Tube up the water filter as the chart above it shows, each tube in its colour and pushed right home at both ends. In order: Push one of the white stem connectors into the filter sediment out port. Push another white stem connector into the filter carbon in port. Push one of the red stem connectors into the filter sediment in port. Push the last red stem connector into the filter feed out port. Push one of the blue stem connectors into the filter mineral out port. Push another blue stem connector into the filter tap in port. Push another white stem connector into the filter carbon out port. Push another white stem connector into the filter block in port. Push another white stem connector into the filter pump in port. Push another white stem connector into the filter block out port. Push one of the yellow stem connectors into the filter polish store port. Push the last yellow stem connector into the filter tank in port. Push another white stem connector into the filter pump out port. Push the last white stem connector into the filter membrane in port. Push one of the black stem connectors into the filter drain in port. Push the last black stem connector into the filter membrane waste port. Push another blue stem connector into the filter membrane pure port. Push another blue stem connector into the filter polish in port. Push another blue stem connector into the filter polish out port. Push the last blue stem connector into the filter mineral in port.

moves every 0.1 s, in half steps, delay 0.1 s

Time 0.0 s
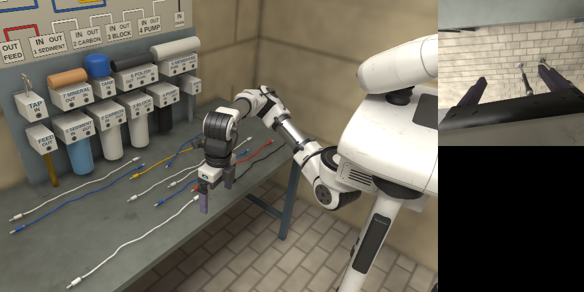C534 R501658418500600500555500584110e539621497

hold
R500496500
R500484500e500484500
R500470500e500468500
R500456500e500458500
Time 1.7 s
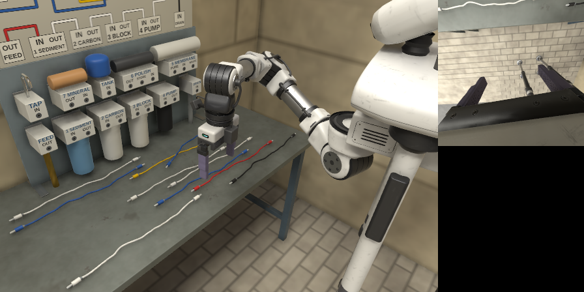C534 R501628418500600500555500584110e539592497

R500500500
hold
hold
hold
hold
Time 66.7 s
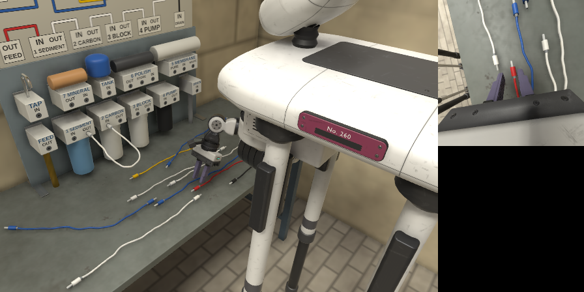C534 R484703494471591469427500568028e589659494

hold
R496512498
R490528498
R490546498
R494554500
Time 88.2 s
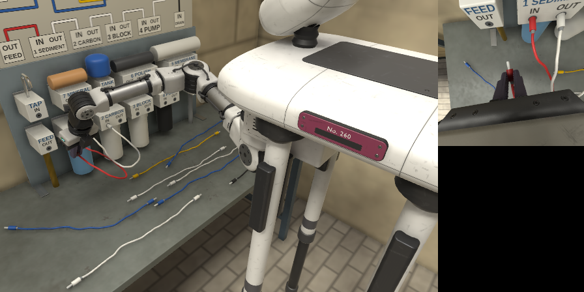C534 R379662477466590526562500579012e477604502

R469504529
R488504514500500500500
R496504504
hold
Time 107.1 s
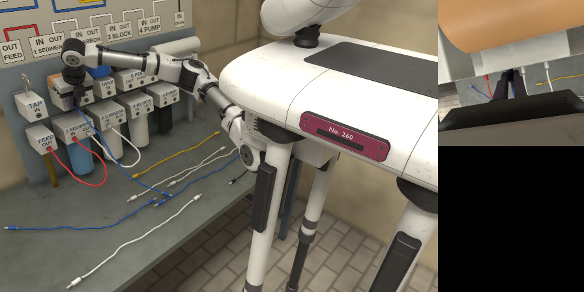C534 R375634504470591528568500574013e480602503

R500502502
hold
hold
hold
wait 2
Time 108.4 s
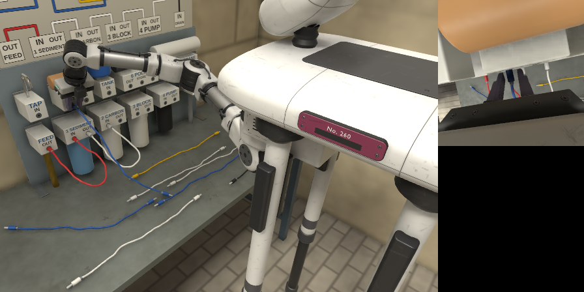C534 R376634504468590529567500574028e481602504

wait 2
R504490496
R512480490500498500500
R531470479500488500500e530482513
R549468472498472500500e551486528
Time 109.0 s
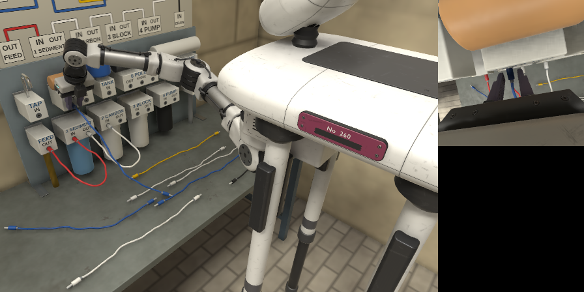C534 R377632503467590529566500575028e484600506

R561488476494448500500e571512544
R566518486492430498500e578540552
R568536492490420496500e578562550
R566540490490416496500e565566540
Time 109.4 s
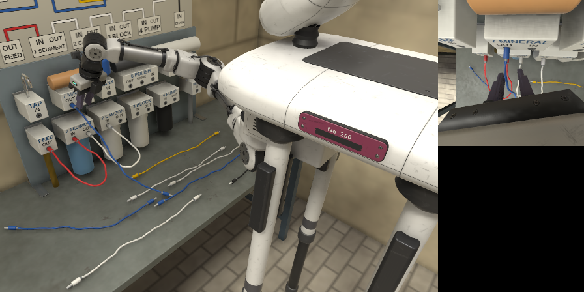C534 R389630499461591514539502592028e495603513

R564542488492416494500e547562527
R562544488494416494500e535560519
R560546486494418492500e526558513
R560546486494418492500e512548506
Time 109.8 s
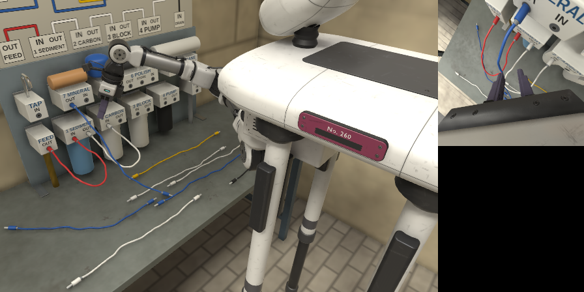C534 R402639496465592486479507598028e507616520

R559548484496416490500e502538502
R559548484498416490500e496534500
R557546480500418492500e496516500
R557550480502418492500
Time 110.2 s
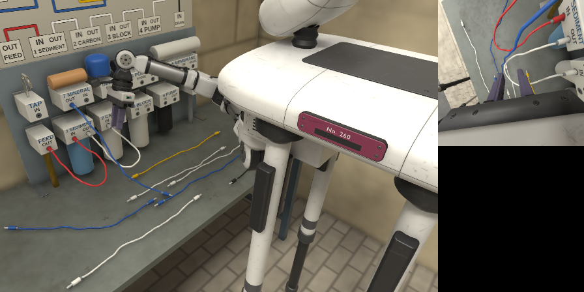C534 R415648493485594468428512568028e508625520

R555550482504418492500
R553550480504416492500
R553550480504416492500
R555550480506418492500
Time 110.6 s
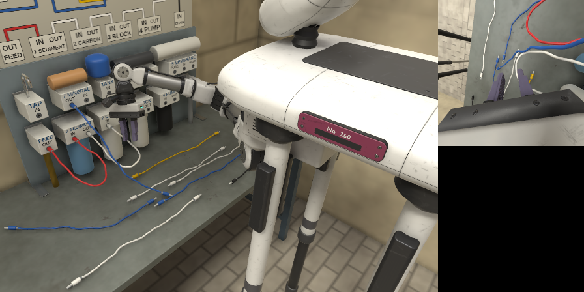C534 R427659489511594469403516516028e506630520

R553552480508418494500
R553552478508418496500
R553550478508418496500
R553550480508418498500
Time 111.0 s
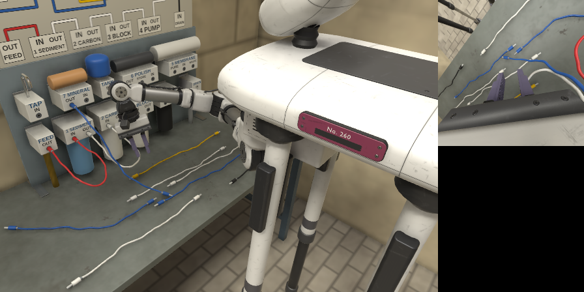C534 R440672484530595489415521452028e506636519

R553550480508416500500
R551554480508416500500
R549558482508418500500
R547564483508420502500
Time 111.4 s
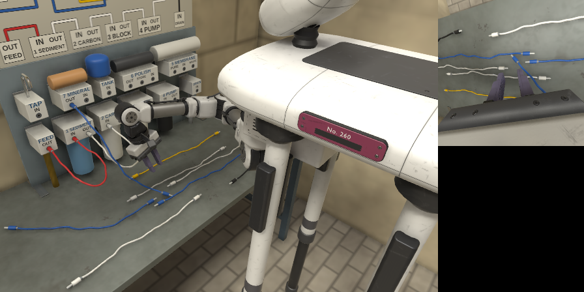C534 R451683480529595515458526413028e510639520

R534576491506430504500e518402513
R520584501504444502500e482306499
R508568508502466500500
R496542510
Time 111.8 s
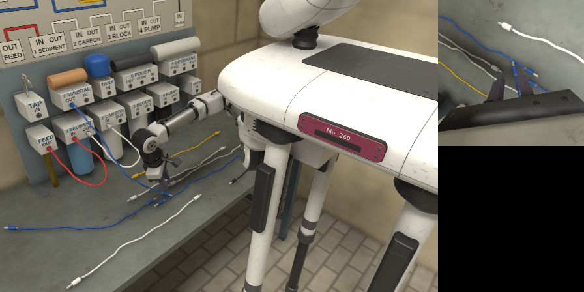C534 R457697478518594529499530405028e511620521

R494522506498498502500
hold
hold
R498500500
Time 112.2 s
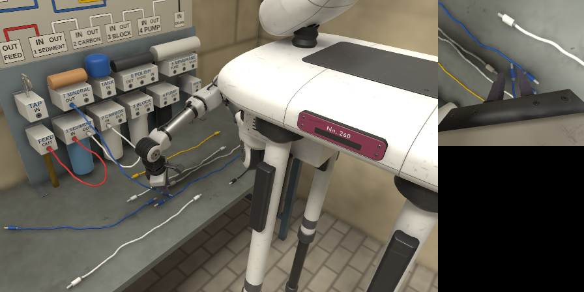C534 R456703480516594530504530405028e509618520

hold
hold
hold
R500502504490498508500
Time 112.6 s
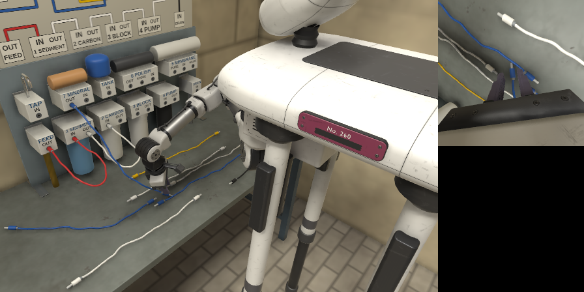C534 R456703480515594530504530405028e509618520

R502506508480496515500
R502516512469496523500
R496528514465496527500
R486536512475498519500
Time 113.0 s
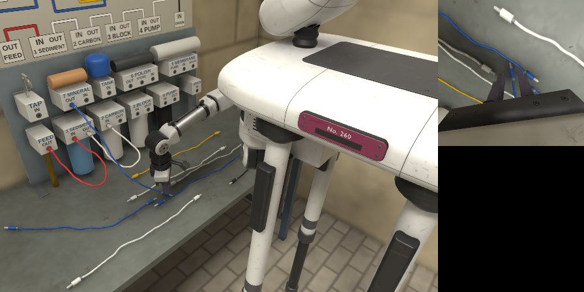C534 R456706482501599511504511401028e528623523

R482538505
R486530502
R492516500
hold
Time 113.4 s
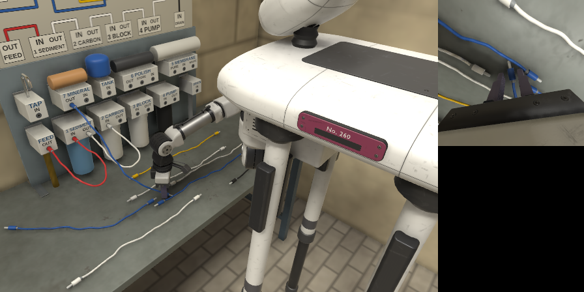C534 R453712483497600507504507400028e529628523

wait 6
R500500500500500500472
hold
hold
hold
hold
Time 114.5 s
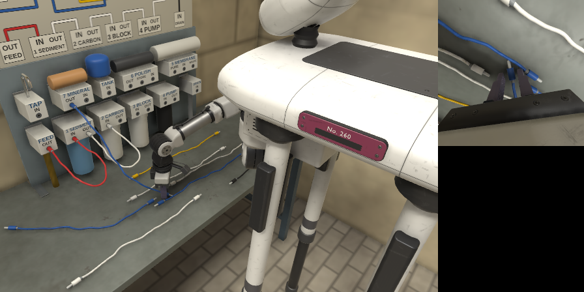C534 R453712482497600507504507400021e529628523

hold
hold
hold
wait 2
R500488500
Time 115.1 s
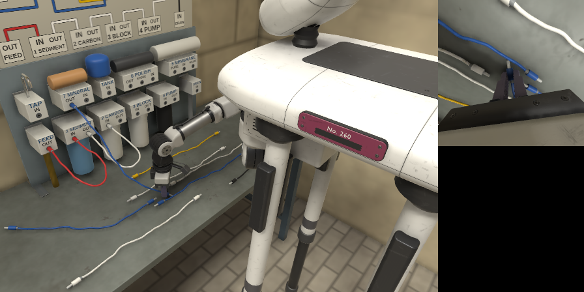C534 R453712482497600507504507400013e529628523

R498470500500502500500
R492440500500516498500
R482418497498532496500
R470416495498554494500e462458497
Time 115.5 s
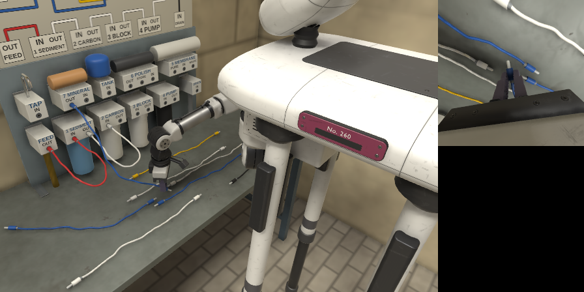C534 R451701482499600507492507400013e528623523

R460428493496572492500e448464494
R456442491494580490500e444474492
R454450491494582492500
R454452493494582494500
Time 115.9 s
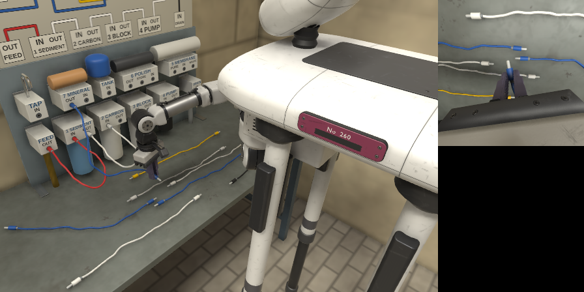C534 R442688481508600501441506419013e517617522

R456454493492582494500e466488493
R456456493490582496500e472488493
R456456493490582498500e478486493
R454454493490582500500e488486496
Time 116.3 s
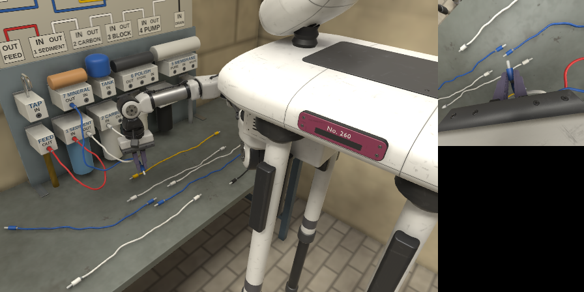C534 R434679479509599491409505460013e512615521

R454452493490582500500e492482496
R452452493490582502500e496478496
R452452493490582504500e498476496
R450452494492582506500e502474496
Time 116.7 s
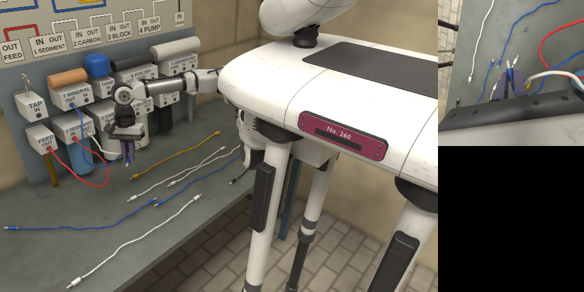C534 R424669477500598480402504518013e510612520

R450452494492580506500e500468494
R448448494492580508500e498460490
R448446494494582508500e496454488
R448446494496582508500e493448484
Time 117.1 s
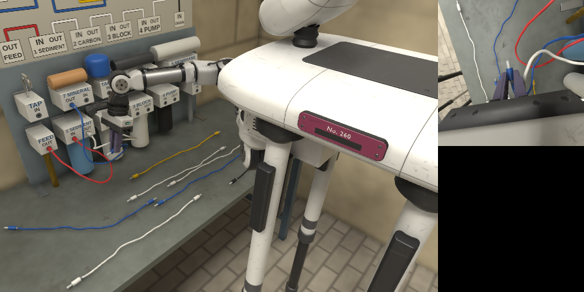C534 R412657476481596480434502575013e509602518

R446446494496582510500e485458484
R442446494498582510500e472480485
R440444496500582510500e459490483
R440442496502582510500e447492478
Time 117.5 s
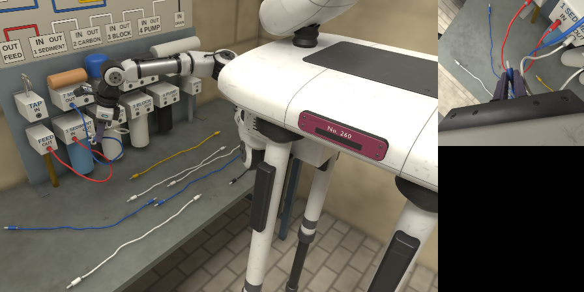C534 R400645475466594495488501599013e503596514

R438440498502582510500e435490470
R434442500504582510500e421492460
R428448508506580510500e412494449
R421458522506570508500
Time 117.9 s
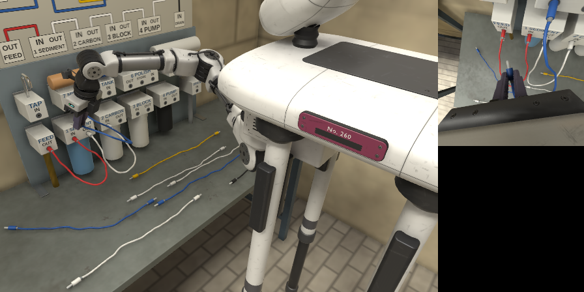C534 R388634474463592515539500592013e492595508

R421472534506556506500
R441490534504532504500
R463502525502512502500
R486504516
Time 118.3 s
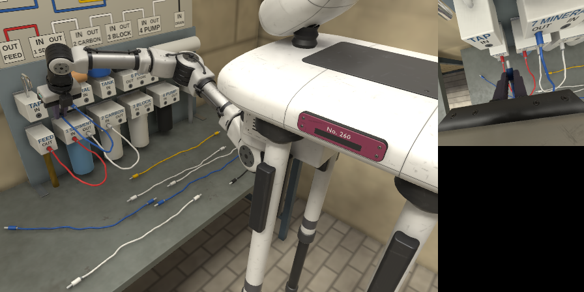C534 R374630480467590530567500574013e476593497

R496502506
R500502502
hold
hold
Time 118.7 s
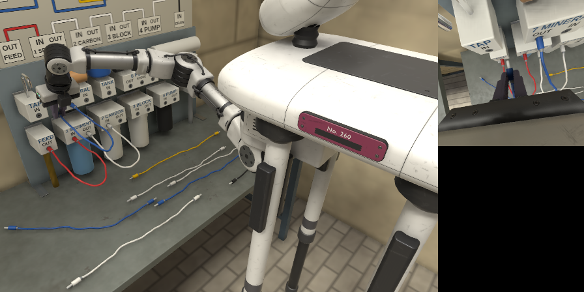C534 R373630482467589530568500574013e475594497

hold
hold
hold
hold
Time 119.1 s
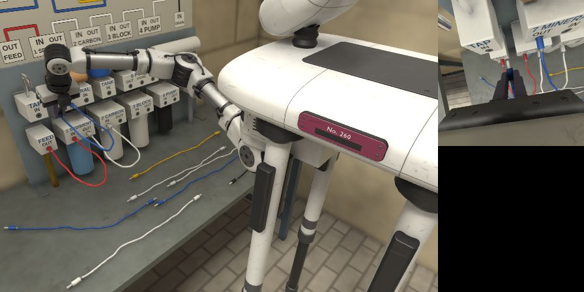C534 R373630482467589530567500574013e475594497

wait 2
R490502498
R480504493
R464508487
R454510485e461504465
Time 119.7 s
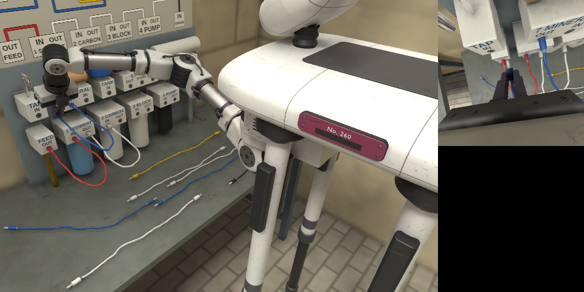C534 R370631481467590530568500574013e471595494

R458508487
R470504493
R482506501
R486508508
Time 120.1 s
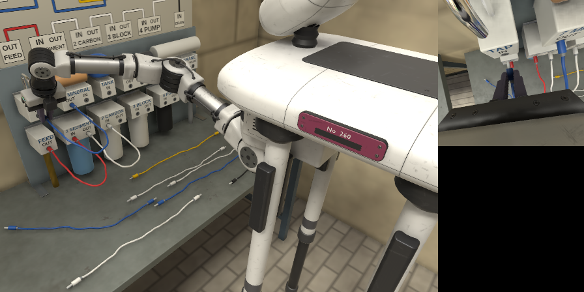C534 R363632478467590530568500574013e466596489

R488508512
R488508512
R488506512
R488502512
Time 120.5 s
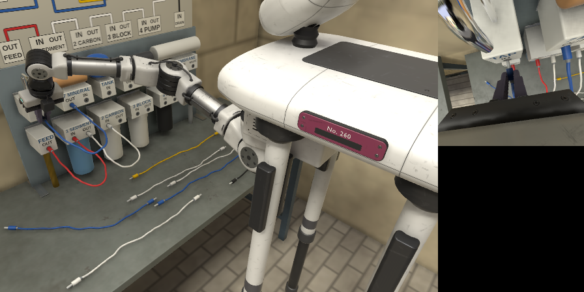C534 R359634481467590530567500574013e464598487

hold
hold
R496500504
hold
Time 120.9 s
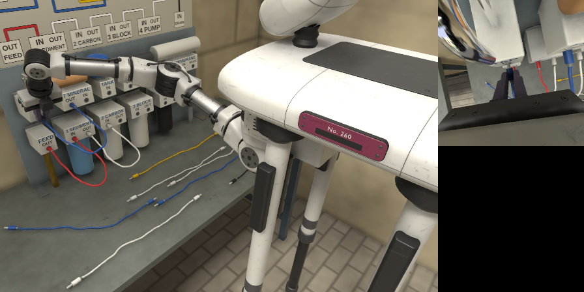C534 R359634481467590530568500574013e464598487

hold
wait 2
R492500510
R486500516
R481500517
